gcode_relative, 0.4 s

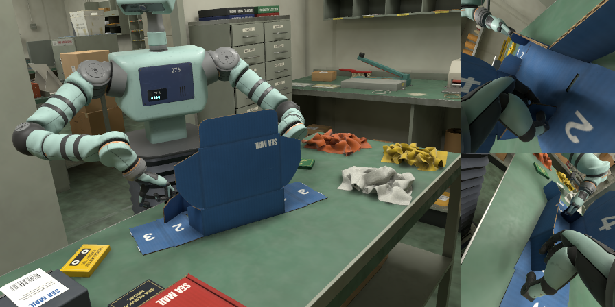R 443 -164 48, -2 -6 -100, 14 99 -7, 24, tips 13 13 90, 14 64 91, 5 37 63. L 522 143 24, 26 1 -96, -1 100 1, 0, tips 13 -27 90, 17 -39 89, 5 -40 54. Base. Camera 1414 -355 510, -87 37 -32, 42 91 -7

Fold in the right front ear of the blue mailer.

T1 G91 G1 X9.4 Y5.3 Z1.7 A0.0 B1.3 C-0.4 S25.3
T2 M100 (middle) 0.1 0.0 -1.9
